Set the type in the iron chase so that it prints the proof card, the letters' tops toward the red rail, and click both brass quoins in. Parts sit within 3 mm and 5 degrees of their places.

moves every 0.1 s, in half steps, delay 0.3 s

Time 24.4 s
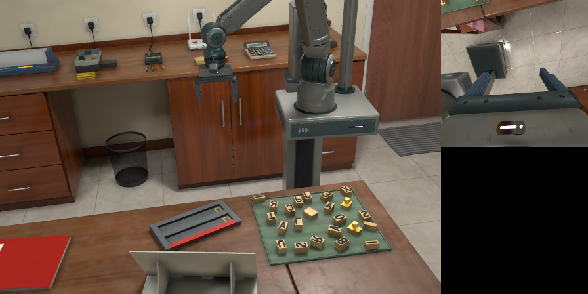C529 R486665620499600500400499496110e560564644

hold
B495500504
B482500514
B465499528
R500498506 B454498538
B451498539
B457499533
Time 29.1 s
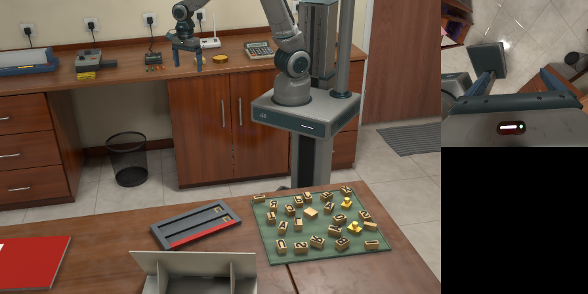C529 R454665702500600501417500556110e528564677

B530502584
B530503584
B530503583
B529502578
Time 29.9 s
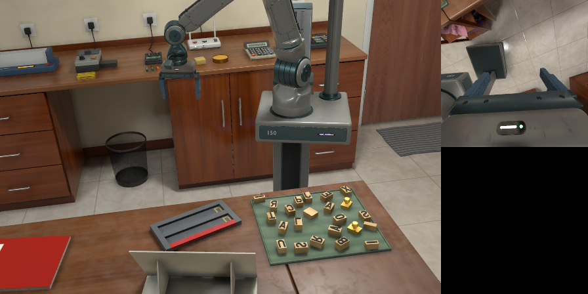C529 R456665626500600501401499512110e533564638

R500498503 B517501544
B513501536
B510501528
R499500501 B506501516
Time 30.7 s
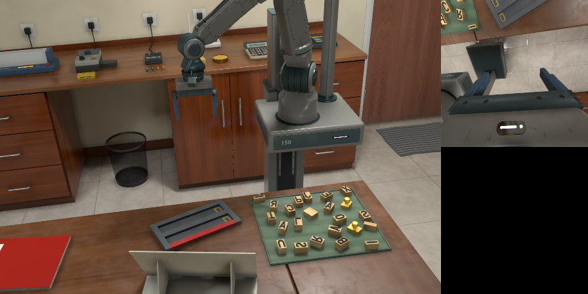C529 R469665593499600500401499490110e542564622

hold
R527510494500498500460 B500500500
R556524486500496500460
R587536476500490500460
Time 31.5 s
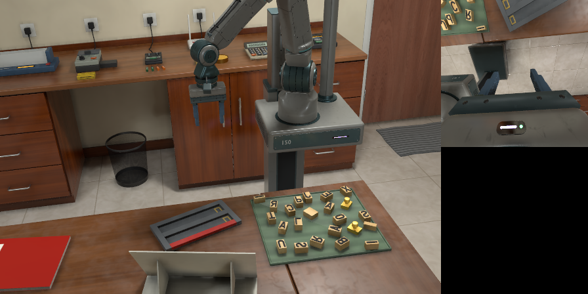C529 R485672588499600500401499483044e547562626

R619548470499482499500
R617548471500484497500
R616548470501484499500
R616550470500482500500
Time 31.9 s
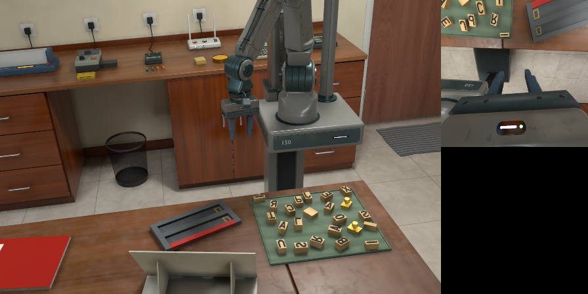C529 R511683582499600500404499471044e553561628

R616550470499482499500
R615552471499482499500
R613556470499484499500
R612560469499484499500
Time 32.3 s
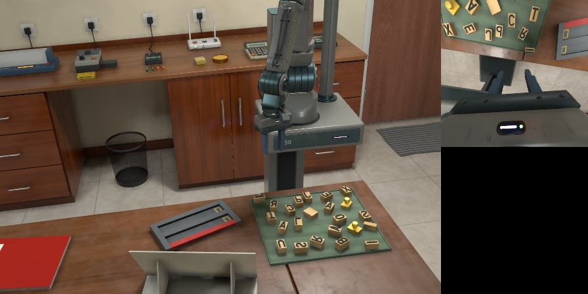C529 R536693575499600500409499459044e558562621

R607564470501484499500
R594568474501484499500
R577570478499488499500
R550564486499494499500
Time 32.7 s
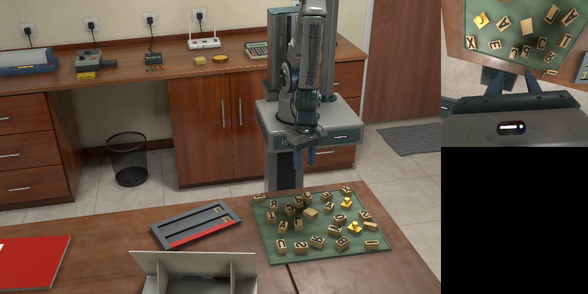C529 R560706569499600500415500448044e567568607

R526552492499496499500
R510530495
R501510499
hold
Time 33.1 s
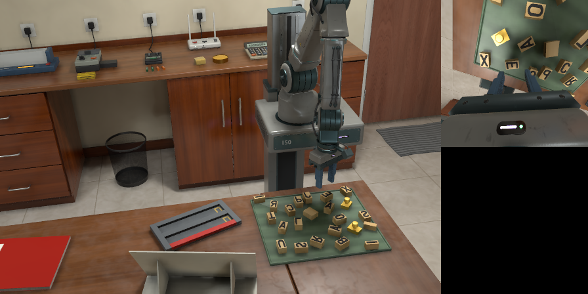C529 R572720565500600500418500443044e573577593

hold
hold
hold
R504508498
R506516497
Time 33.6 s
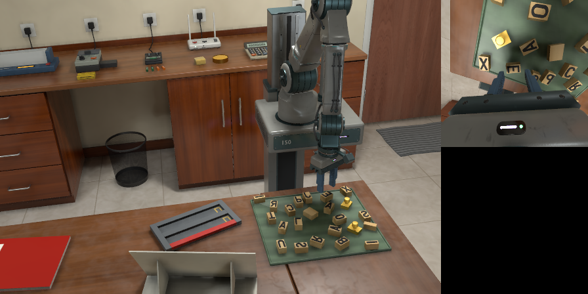C529 R572721565500600500418500443044e573578592

R504518498
R500516500
R500522500
R500526500
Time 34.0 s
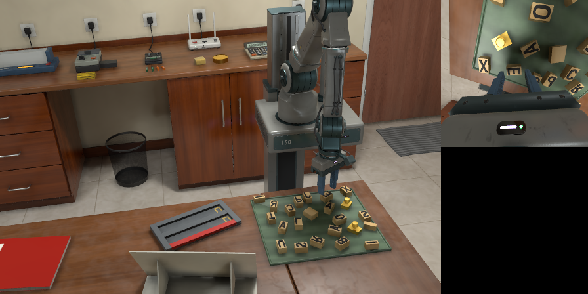C529 R573724565500600500418500443044e573580589

R500520500
R500512500
R500506500
R500504500
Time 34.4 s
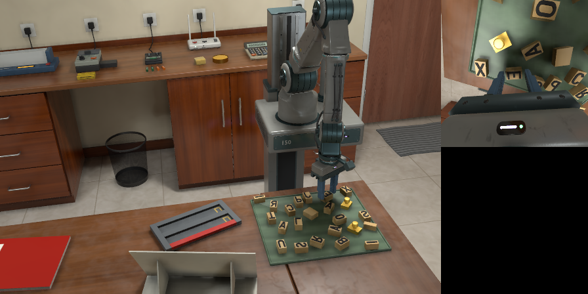C529 R573729565500600500418500443044e573583585

hold
hold
R500500500500500500483
hold
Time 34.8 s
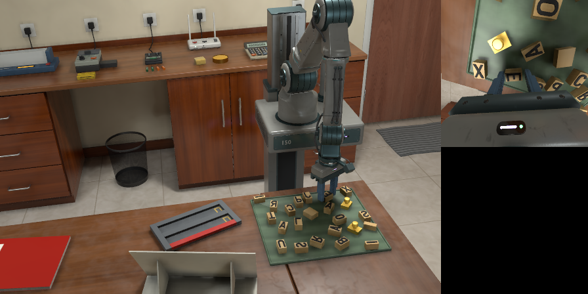C529 R573730565500600500418500443044e573584584

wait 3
R500500500500500500490
hold
hold
R500472500
R493446499500502500500
R460438488500508500500e488458549
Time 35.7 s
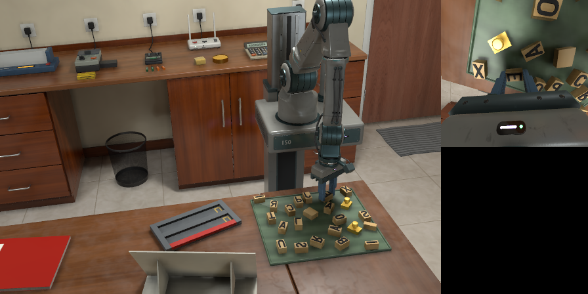C529 R573730565500600500418500443035e573584584

R422450473500516500500
R396470460500530500500
R386486456500544500500
R385496458501548501500
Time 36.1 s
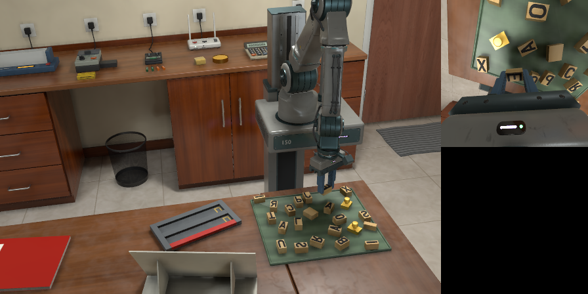C529 R567719563500600499416500446035e570576593

R383500457501550501500
R383500457500550500500
R383500457500550500500
R382500458500548500500
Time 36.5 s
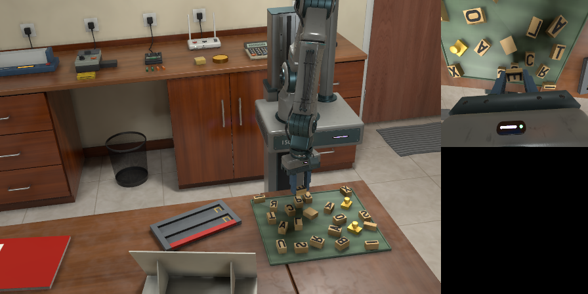C529 R543716554500600500403500474035e559579589

R383500457499548501500
R383500457499550501500e463540467
R383500457499550501500e463546464
R383500457500548500500e457550464
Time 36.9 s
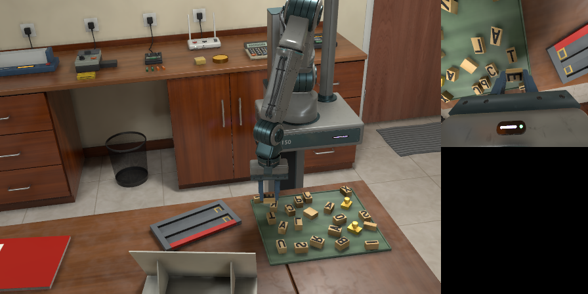C529 R517717545500600501401500511035e548585582

R382498455500550500500e453554466
R383500457499550501500e452560467
R383500457499548501500
R382500458499548501500
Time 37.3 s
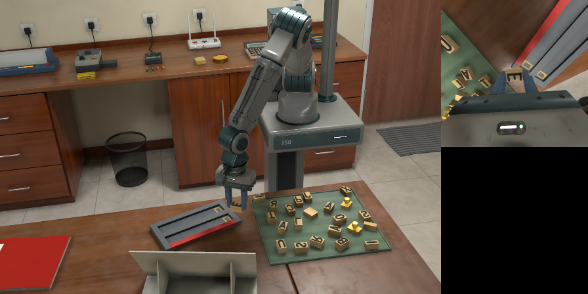C529 R492717536501600501411500546035e539596575

R385500458499548501500
R395506462499542501500
R408512465500536500500
R431520475500524500500
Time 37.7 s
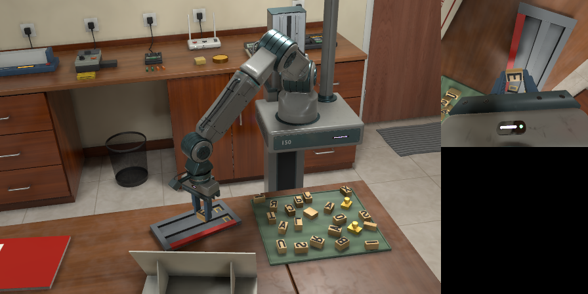C529 R467717528500600501434500575035e527612569

R455526484499510501500
R480516490
R493506496
hold
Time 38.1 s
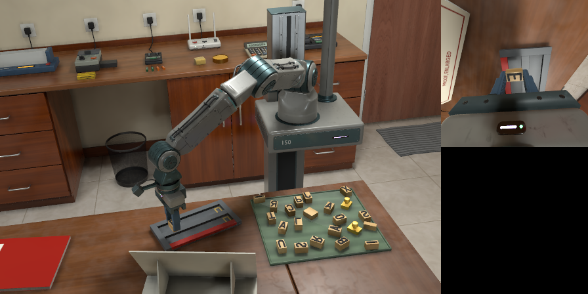C529 R449720522500600501452499588035e515627568

hold
R504500501
R507504501500502500500
R506512500
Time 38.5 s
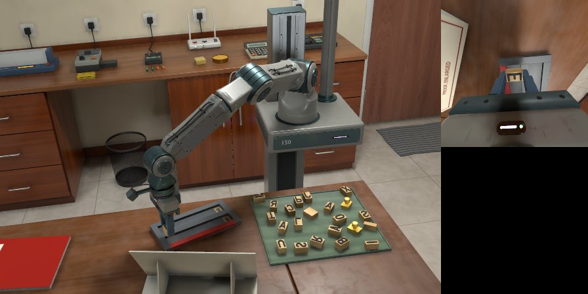C529 R448721521500600500452500588035e514628568

R501518499
R500520500
R500520500
R500520500
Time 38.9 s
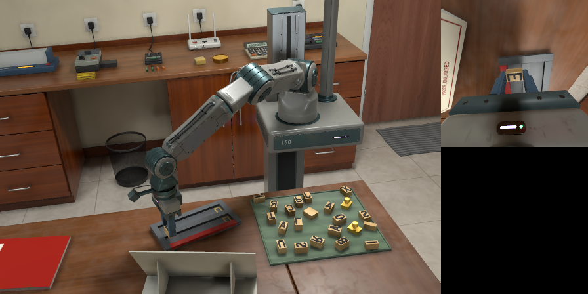C529 R449724521500600500453500588035e515629568

R497518500
R496514499
R496510496
R497504497
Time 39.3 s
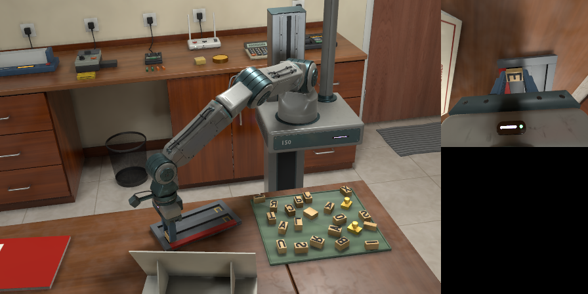C529 R448728521500600500453500588035e514631567

hold
hold
R500500500500500500500
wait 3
R500500500500500500510
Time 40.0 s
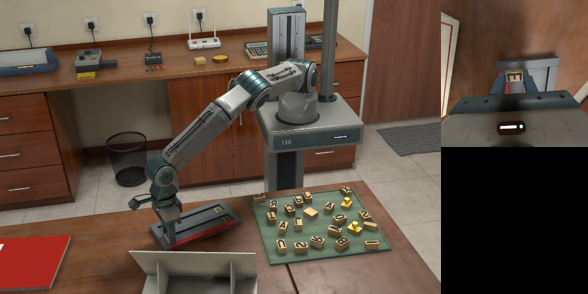C529 R448729521500600501453500588035e513633567

R500500500500500500509
hold
R500500500
R501490501
R506466503
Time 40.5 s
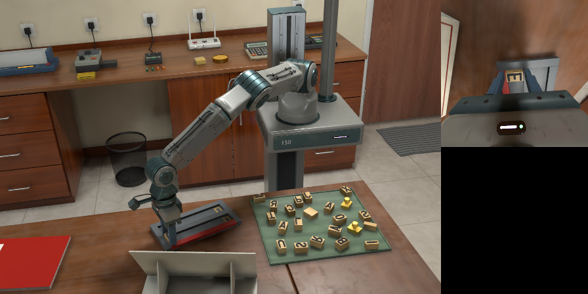C529 R448729521500600500453500588044e513633567

R526450510
R566456525
R600470536500502500500
R617484541
R620496543500502500500
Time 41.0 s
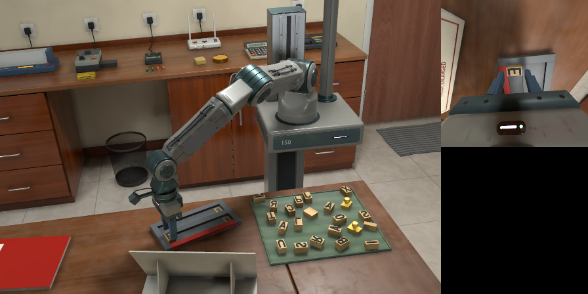C529 R452722522500600500453500588044e519622568

R621500545500502500500
R620500546501504499500e577442516
R618500545
R618502542501502499500
